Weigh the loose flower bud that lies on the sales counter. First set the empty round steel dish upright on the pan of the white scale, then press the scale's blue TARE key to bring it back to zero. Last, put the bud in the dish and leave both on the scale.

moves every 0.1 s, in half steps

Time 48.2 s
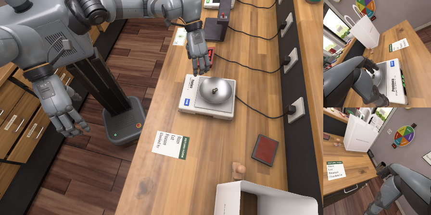C562 R427603304499600500535501406096t517487622i529606624m506607625r482607621e333568303 L517633372501600500474501597080t517502623i528406625m506405625r483405621e467624462

L440482558
L453488545
L471492530
L487496515
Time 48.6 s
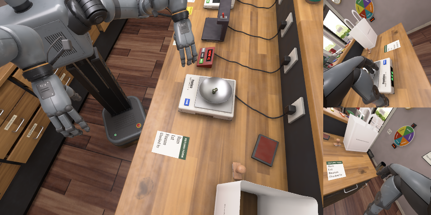C562 R427603304499600500535501406096t517487622i529606624m506607625r482607621e333568303 L507630382501600500474500597080t517502623i528406625m506405625r483405621e458627468

L497500503
hold
L500500500499500502500
hold
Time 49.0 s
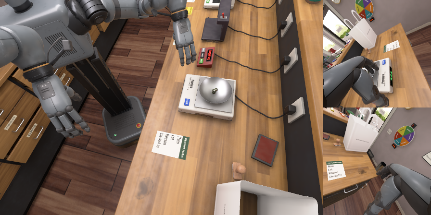C562 R427603304499600500535501406096t517487622i529606624m506607625r482607621e333568303 L507630383500600500474500597080t517502623i528406625m506405625r483405621e458627469

hold
hold
hold
hold
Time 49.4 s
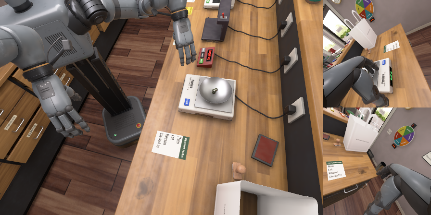C562 R427603304499600500535501406096t517487622i529606624m506607625r482607621e333568303 L507630383500600500474500597080t517502623i528406625m506405625r483405621e458627468

hold
hold
hold
hold
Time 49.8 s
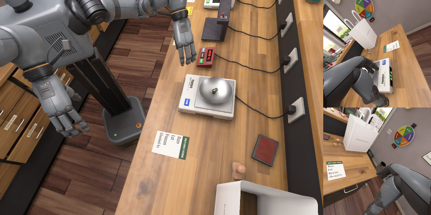C562 R427603304499600500535501406096t517487622i529606624m506607625r482607621e333568303 L507630383500600500474500597080t517502623i528406625m506405625r483405621e458627468

done
